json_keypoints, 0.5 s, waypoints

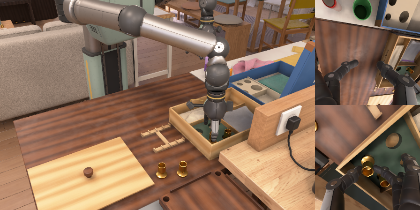R 700 -57 867, 7 1 -100, -69 72 -4, 19, tips 0 -19 144, 23 79 145, 0 18 146, -23 77 145. L 396 230 979, 17 -11 -98, 98 -9 18, 40, tips 0 30 145, 23 -102 129, 0 -28 147, -23 -103 129. Base. Camera 1165 -716 1505, -63 54 -55, 65 76 0
{"right": {"points": [692.0, -57.9, 986.9, 713.6, -71.1, 867.9, 686.7, -42.8, 866.3], "thumb": [0.0, -18.6, 144.4], "index": [23.0, 78.8, 145.1], "middle": [0.0, 18.1, 146.0], "ring": [-23.0, 77.5, 145.1]}, "left": {"points": [375.5, 242.8, 1096.4, 424.9, 226.9, 984.2, 366.4, 232.1, 973.5], "thumb": [0.0, 29.6, 145.1], "index": [23.0, -102.3, 129.0], "middle": [0.0, -27.8, 146.5], "ring": [-23.0, -103.1, 128.6]}, "base": [0.0, 0.0, 0.000]}

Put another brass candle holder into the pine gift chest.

{"right": {"points": [691.8, -58.3, 976.6, 708.3, -66.0, 857.4, 691.7, -48.5, 856.4], "thumb": [0.0, -10.7, 141.2], "index": [23.0, 78.7, 145.1], "middle": [0.0, 4.5, 140.9], "ring": [-23.0, 77.6, 145.0]}, "left": {"points": [375.4, 242.7, 1096.4, 425.3, 226.9, 984.2, 366.1, 232.2, 973.4], "thumb": [0.0, 29.6, 145.3], "index": [23.0, -102.3, 129.5], "middle": [0.0, -28.1, 146.4], "ring": [-23.0, -103.6, 128.9]}, "base": [0.0, 0.1, 0.001]}
